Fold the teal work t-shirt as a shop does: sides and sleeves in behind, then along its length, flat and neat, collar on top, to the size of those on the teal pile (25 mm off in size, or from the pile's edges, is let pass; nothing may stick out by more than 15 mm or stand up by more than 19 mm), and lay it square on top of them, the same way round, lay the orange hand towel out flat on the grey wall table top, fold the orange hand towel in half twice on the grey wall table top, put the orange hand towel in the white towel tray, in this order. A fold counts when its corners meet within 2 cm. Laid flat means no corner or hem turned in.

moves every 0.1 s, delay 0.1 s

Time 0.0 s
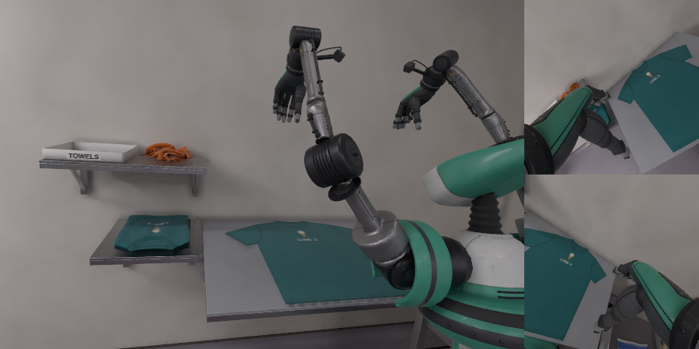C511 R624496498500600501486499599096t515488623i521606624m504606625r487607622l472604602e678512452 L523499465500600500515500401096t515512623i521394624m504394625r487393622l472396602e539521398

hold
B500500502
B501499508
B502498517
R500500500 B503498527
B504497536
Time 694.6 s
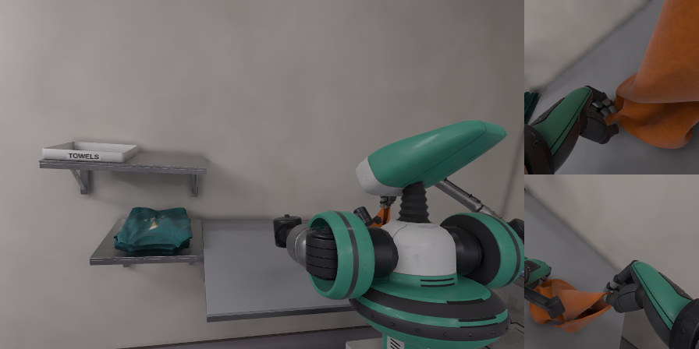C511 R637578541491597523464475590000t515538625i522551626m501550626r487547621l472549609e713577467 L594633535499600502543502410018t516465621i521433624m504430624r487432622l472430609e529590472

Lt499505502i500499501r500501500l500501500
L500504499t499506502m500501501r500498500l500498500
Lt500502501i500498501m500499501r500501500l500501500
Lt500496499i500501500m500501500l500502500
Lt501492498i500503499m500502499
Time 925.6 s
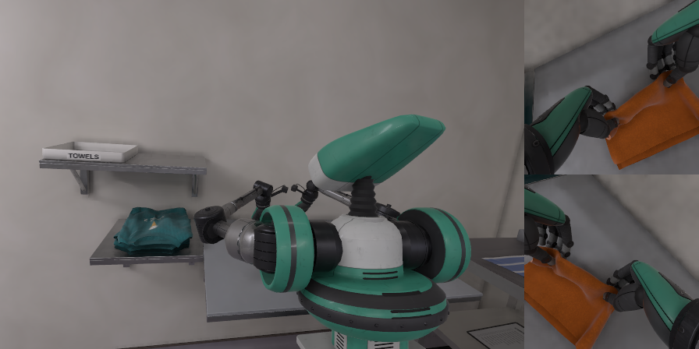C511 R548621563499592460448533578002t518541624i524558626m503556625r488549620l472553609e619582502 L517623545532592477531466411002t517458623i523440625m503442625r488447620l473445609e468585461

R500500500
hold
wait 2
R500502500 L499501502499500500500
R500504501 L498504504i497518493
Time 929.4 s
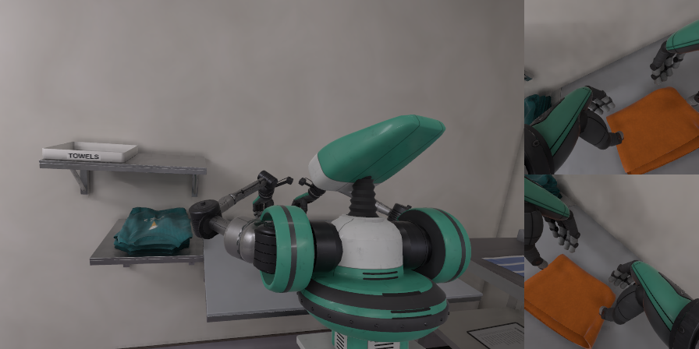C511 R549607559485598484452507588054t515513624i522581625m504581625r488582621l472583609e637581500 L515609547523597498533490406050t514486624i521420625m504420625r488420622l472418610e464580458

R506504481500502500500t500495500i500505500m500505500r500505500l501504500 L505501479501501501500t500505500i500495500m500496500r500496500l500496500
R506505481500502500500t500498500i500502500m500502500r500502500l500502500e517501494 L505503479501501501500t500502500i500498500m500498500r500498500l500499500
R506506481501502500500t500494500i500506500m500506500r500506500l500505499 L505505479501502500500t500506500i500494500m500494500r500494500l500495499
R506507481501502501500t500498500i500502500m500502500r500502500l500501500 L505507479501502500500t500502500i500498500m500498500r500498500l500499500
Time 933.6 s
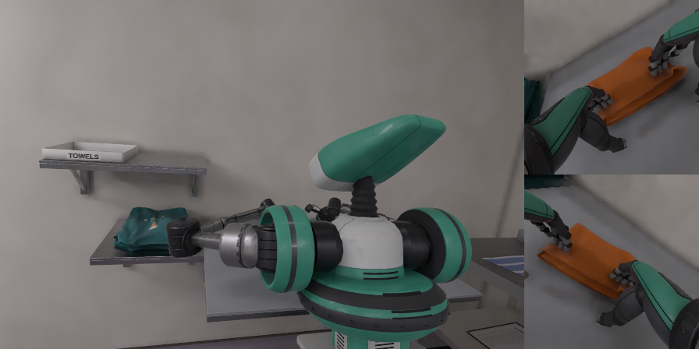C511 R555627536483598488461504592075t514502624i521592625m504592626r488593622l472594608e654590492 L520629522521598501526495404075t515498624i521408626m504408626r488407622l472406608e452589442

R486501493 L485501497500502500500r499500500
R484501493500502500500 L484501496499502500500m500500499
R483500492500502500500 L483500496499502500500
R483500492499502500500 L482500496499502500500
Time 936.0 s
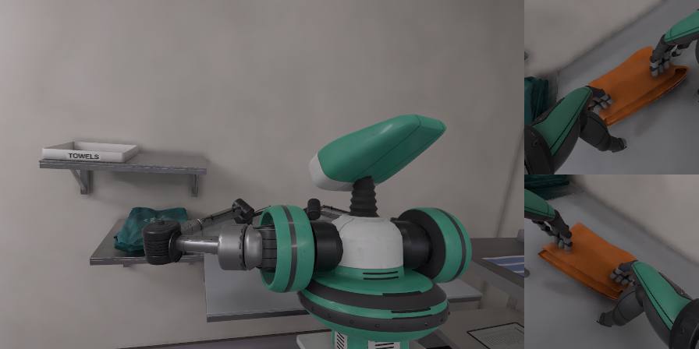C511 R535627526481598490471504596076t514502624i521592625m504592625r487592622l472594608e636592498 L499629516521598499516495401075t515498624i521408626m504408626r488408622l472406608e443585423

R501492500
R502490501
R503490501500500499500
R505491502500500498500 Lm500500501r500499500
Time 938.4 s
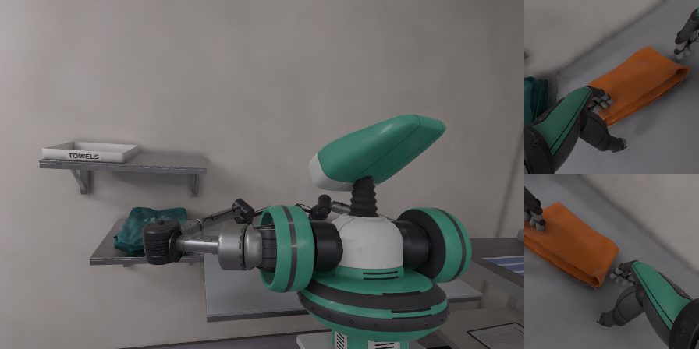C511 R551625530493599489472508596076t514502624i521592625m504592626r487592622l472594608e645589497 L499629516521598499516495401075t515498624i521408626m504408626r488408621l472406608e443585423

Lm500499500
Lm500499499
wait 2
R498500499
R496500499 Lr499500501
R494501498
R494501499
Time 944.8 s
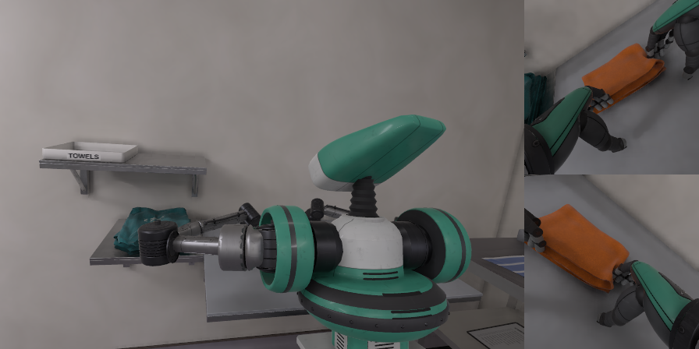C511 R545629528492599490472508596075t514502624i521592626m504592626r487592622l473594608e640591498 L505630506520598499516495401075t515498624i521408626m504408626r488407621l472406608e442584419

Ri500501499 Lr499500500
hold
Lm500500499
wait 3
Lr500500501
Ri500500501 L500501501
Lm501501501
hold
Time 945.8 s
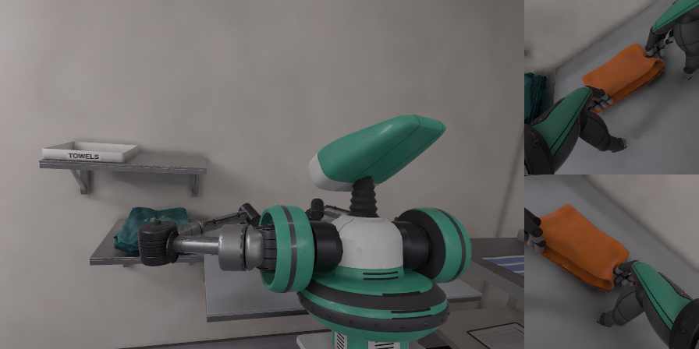C511 R545629528492599490472508596076t514502624i521592625m504592626r487592622l473594608e640591498 L505630506520598499516495401075t515498624i521408626m504408625r487407622l472406608e442584419

hold
L500500500500499500500
L500500501499499501500r500500499
L499500501
L498500500m499499500
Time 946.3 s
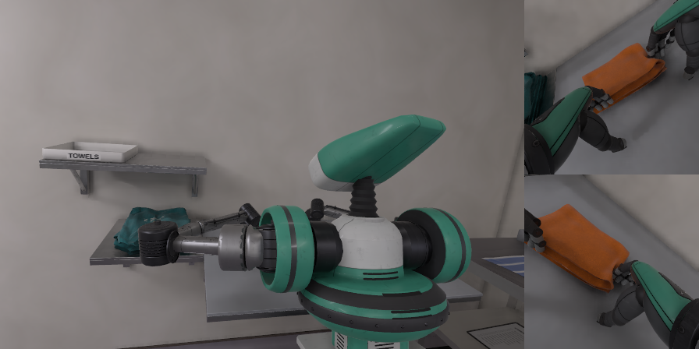C511 R545629528492599490472508596075t514502624i521592626m504592626r487592622l473594608e640591498 L505630506519598499517495402075t515498624i521408626m505409626r487408622l472406608e442584420

L497500500m499499500
L497500499
Ri500501499 L497500500
L498500500
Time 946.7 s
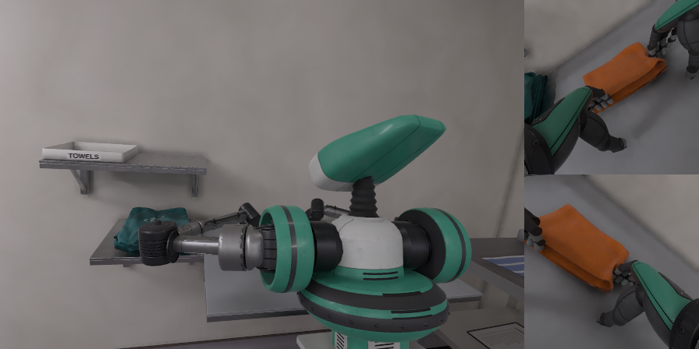C511 R545629528492599490472508596075t514502624i521592626m504592626r487592622l473594608e640591498 L504630506519598498517495402075t515498624i521408626m504408626r487408621l472406608e442584419

L498500500
L497500499
hold
hold
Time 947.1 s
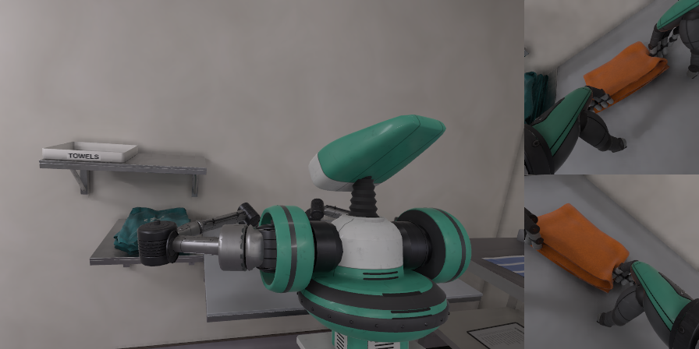C511 R545629528492599490472508596075t514502624i521592625m504592626r487592622l472594608e640591498 L503630506519598498517495402075t515498624i521408626m504408626r487408621l472406608e442583418

Ri501500501
Lm500500499
L499500500
R500502500
hold
Lm500500501
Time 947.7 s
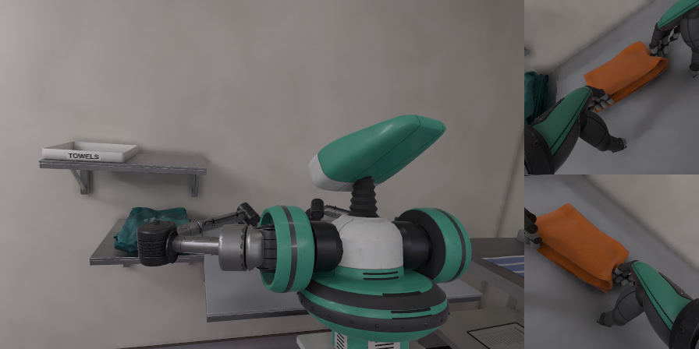C511 R545629528492599490472508596075t514502624i521592626m504592626r487592622l472594608e640591498 L503630506519598498517495402075t515498624i521408626m504408625r487408621l472406608e442583418

Ri500501500
hold
L500501500501500499500
L499501500
L498501500
L497501500
L497501500
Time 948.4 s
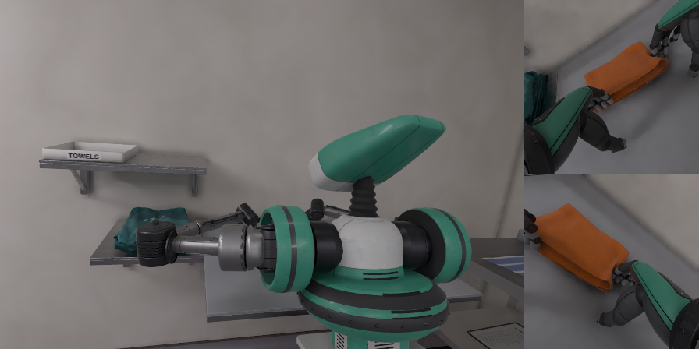C511 R545629528492599490472508596075t514502624i521592626m504592626r487592622l473594608e640591498 L502630506520598499517496402075t515498624i521408626m504408626r487408621l472406608e442583417

L497500500
Ri500500499 L498500500
L498500500m500499499
hold
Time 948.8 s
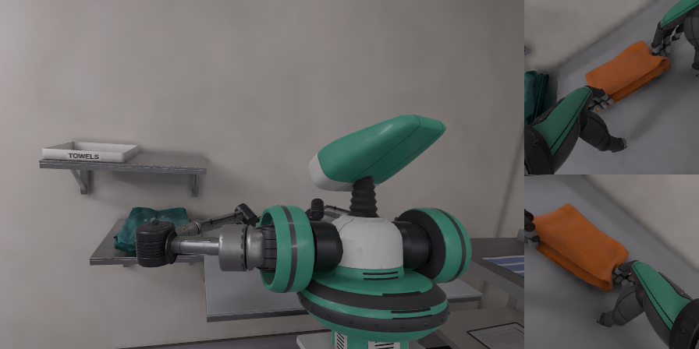C511 R545629528492599490472508596075t514502624i521592625m504592626r487592622l473594608e640591498 L501630506520598499517496402075t515498624i521408626m504408626r487408621l472406608e441583416

hold
Ri499500501
hold
Lm500500501
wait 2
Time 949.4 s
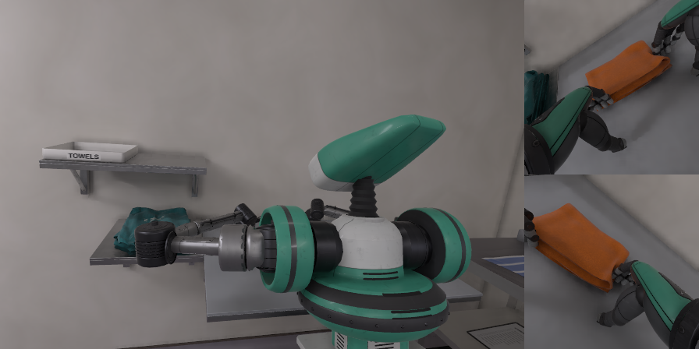C511 R545629528492599490472508596075t514502624i520592625m504592626r487592622l472594608e640591498 L501630506520598499517496402075t515498624i521408626m504408625r487408621l472406608e441583416

L501498500
Ri500501500 L501496499499500500500
L501493499
L501491498
Ri501501500 L504488497
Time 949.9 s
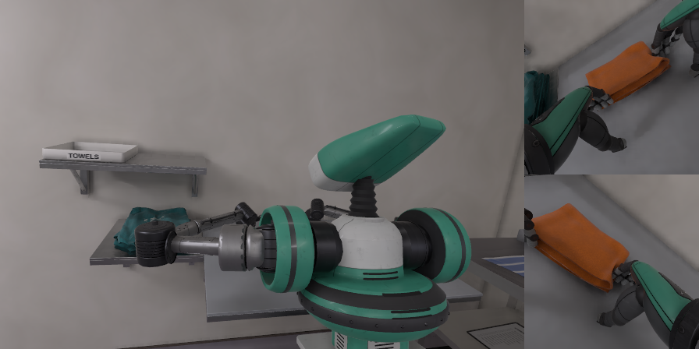C511 R545629528492599490472508596075t514502624i520592625m504592626r487592622l472594608e640591498 L501629505520598498517495402075t515498624i521408626m504408626r487408621l472406608e441583416

L505487495
L507488493
L507491491
L505495493
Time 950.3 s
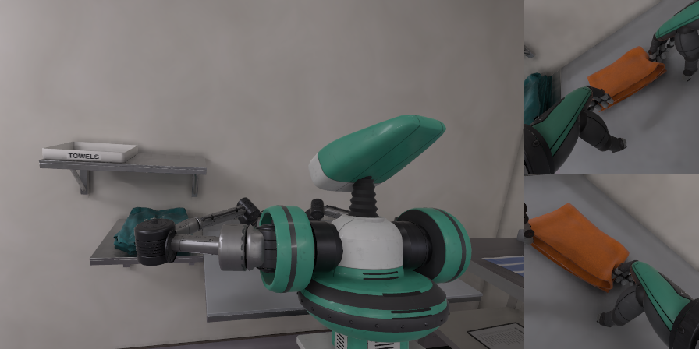C511 R545629528492599490472508596075t514502624i521592625m504592626r487592622l473594608e640591498 L503624504520598498517495402075t515498624i521408626m504408626r487408621l472406608e441582416

hold
hold
hold
L499498502i500501500m500501500
L498496504t500498500i500502500m500502500r500502500l500502501
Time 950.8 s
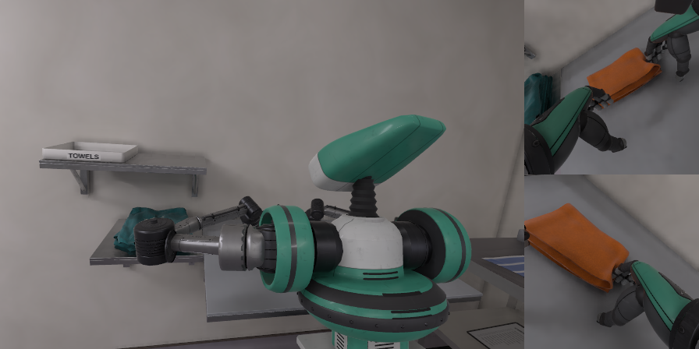C511 R545629528492599490472508596075t514502624i521592625m504592626r487592622l473594608e640591498 L505623502520598498517495402075t515498624i521408626m504408626r487408621l472406608e441581416

L495494507500500501500t500495500m500501500
L493491510t500498500m500502500r500503500
L490489514500500502500t500496500i500502500r500503500l500502501
L487488517t500489500i500506500m500504499r500505500l500504501
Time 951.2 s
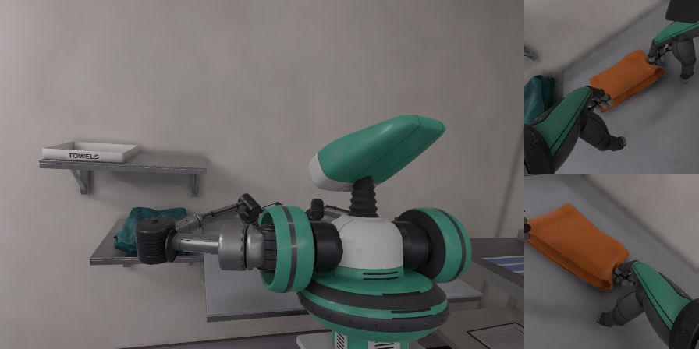C511 R545629528492599490472508596075t514502624i521592625m504592626r487592622l473594608e640591498 L503621504519598498517495402071t515495624i521410626m504409626r487410621l472408608e441581417

L485489519500500502500t500496500i500504500m500504500l500504501
L485491519500500502500t500496500m500502500r500505500l500505500
Ri500500499 L485495520500500502500t501488499i500507500m500505500
L484498520499500502500t500498500i500505500r500504500l500503500
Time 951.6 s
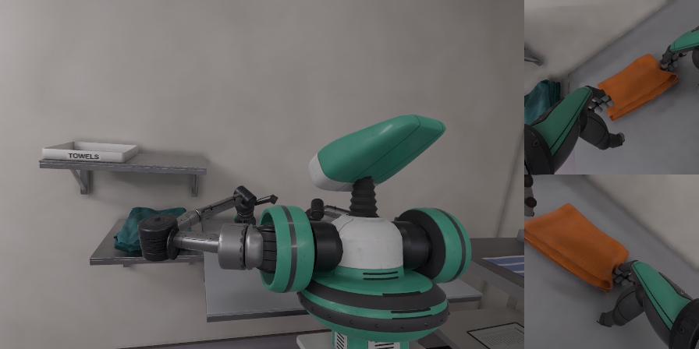C511 R545629528492599490472508596075t514502624i521592625m504592626r487592622l473594608e640591498 L497616511516599498517495402060t515489624i521414625m504413625r487415621l473413609e442581421

L484500521m500505500l500502500e503498510
Ri500500501 L484500521500500502500t500498500i500502500m500501500r500504500l500504500
L484501521t500491499i500504500m500502500
R500502500 L484502521500500502500t500498500m500504500r500504500l500503500
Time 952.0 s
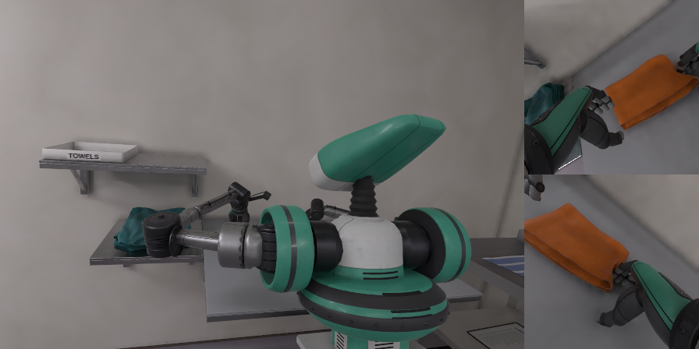C511 R545629528492599490472508596075t514502624i521592625m504592626r487592622l472594608e640591498 L490616519514599497517494402051t515485624i521419626m504418625r488419621l473417609e443580425

L483502522500500502500m500505500
L484502521t500501500m499500500r500503500l500502500
L486502518t500494500i500504500m500499500
L489502515500500501500t500501500i500501500m500501500l500502500
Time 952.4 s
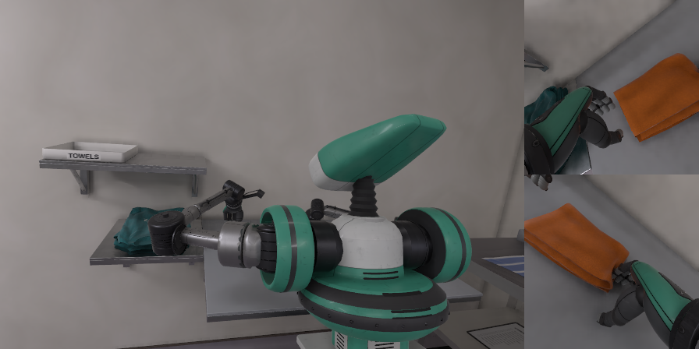C511 R545629528492599490472508596075t514502624i521591626m504592626r487592622l473594608e640591498 L483616528512599496517494402045t515482624i521423626m504422625r488423621l473420609e445581430

L492501510t500497500i500503500m500503500
L495501507t500503500i500499500m500504500
Ri500501500 Lt500502500
Li500499500
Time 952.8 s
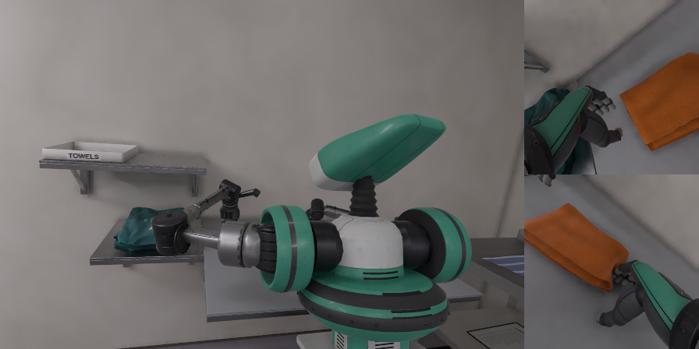C511 R545629528492599490472508596075t514502624i521591626m504592626r487592622l473594608e640591498 L480617532511599496517494402040t515479624i521426626m504423625r488424621l473422609e446582433

hold
hold
R501499501
R502497501 L500500499t500501500i500499500m500499500r500499500l500499500
R504496501499500499500 L502500497
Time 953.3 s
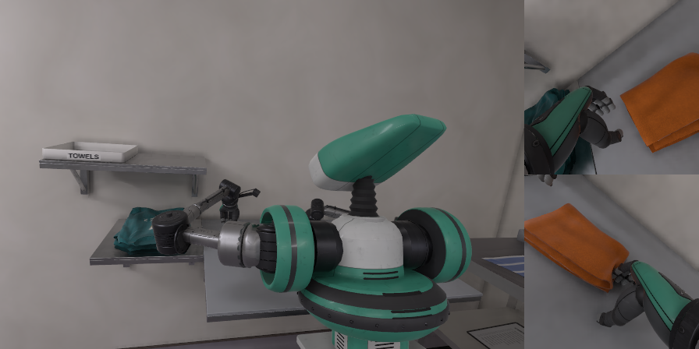C511 R545629528492599490472508596075t514502624i521592626m504592626r487592622l473594608e640591498 L480617532511599496517494402042t515482624i521425626m504425625r488424621l473422609e446582433

R506495501 L503499496t500502500i500498500m500498500r500498500l500498500
R509495502 L504499495501499499500
R510494502 L504499495t500502500i500498500m500498500r500498500l499498500
R510492502 L504499495
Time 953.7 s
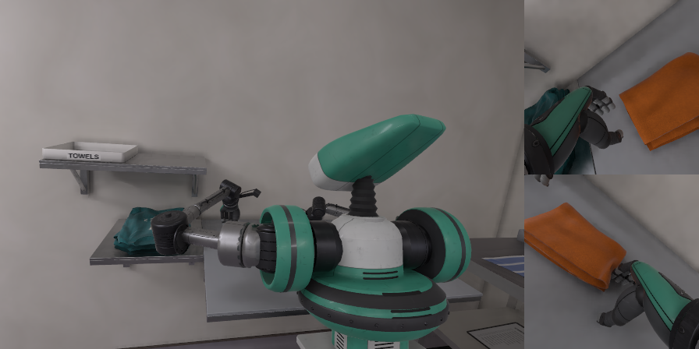C511 R547627529493599489472509596076t514502624i521592626m504592626r487592622l473594608e641590498 L481617531512599497517495402045t515483624i521423626m504423625r488422621l473420609e446582432

R509490502 L503499495t500502500
R505491502 L503499496500500499500i500499500m500499500l500499500
R500493500 L503500497t500503500i500498500m500498500r500498500l500498500
R497492500 L505500496500501499500m500498500l500498500
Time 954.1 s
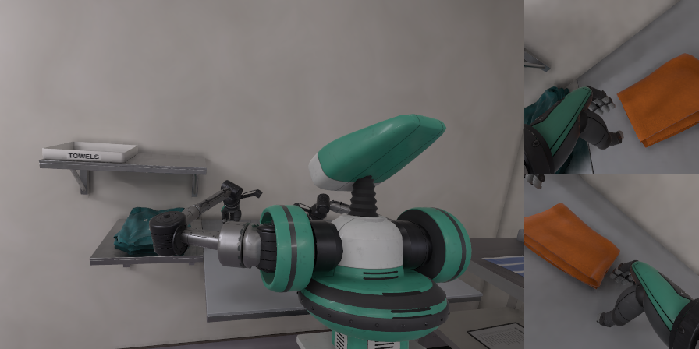C511 R550624530493599489472509596076t514502624i521592626m504592626r487592622l472594608e644589497 L482617529512599497518495402048t515485624i521422626m504421625r487421621l472419609e445582430

R495489499 L506500494500501499500i500498500m500498500r500497500l500498500
R492487499 L509500492501500498500t500503500i500496500m500497500r500496500l500497500
R490487498 L511500491501500497500i500497500r500498500
R489491498 L512501490t501505500i500495500m500495500r500496500l501498500
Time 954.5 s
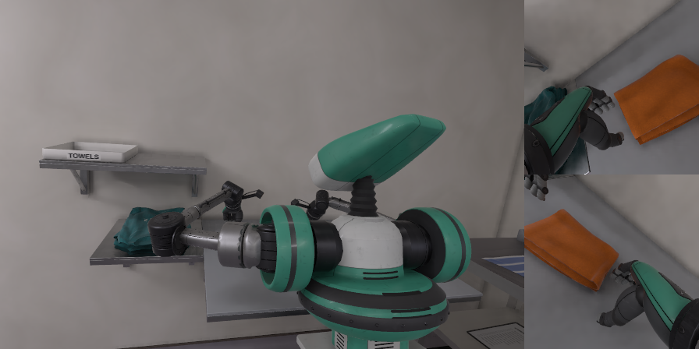C511 R548620529493599489472509596076t514502624i521592626m504592626r487592622l472594608e642588498 L485617527514599498517495402053t514487624i521419626m504419625r487418621l472416609e445582429

R489495498 L512501489500500498500t501502500i500498500m500498500r500498500l500498500
R489499498500500501500 L512502489500500498500t500505500i500496500m500495500r500495500l500496500
R489500498500500502500 L512502490500500498500t500502500i500498500m500498500r500498500
R488502498500500503500 L512503490500500498500t500505500i500496500m500496500r500496500
